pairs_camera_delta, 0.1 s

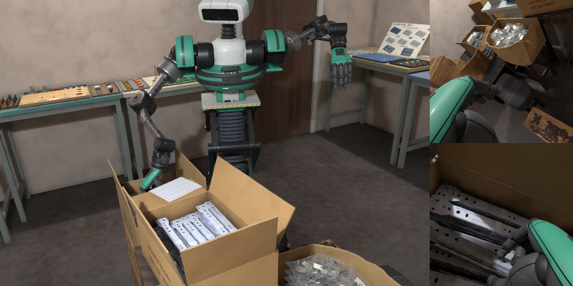R -212 226 1323, 34 91 25, -91 38 -14, 15, tips 15 26 125, 15 68 125, 6 43 74, -10 40 66, -21 39 59. L 484 -244 1431, 5 91 41, 12 -41 90, 96, tips 15 12 123, 21 -106 124, 4 -106 125, -13 -107 122, -28 -104 102. Base. Camera 1483, -5 -92 -40

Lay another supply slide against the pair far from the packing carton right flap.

R: position x=+10 y=-1 z=+2 rotation rx=+0.1 ry=+0.0 rz=+0.0 grip=-1 thumb thumb_x=+0 thumb_y=+0 thumb_z=+0 index index_x=+0 index_y=+0 index_z=+0 middle middle_x=+0 middle_y=+0 middle_z=+0 ring ring_x=+0 ring_y=+0 ring_z=+0 little little_x=+0 little_y=+0 little_z=+0 | base forward=+0 left=+0 turn_left=+0.0
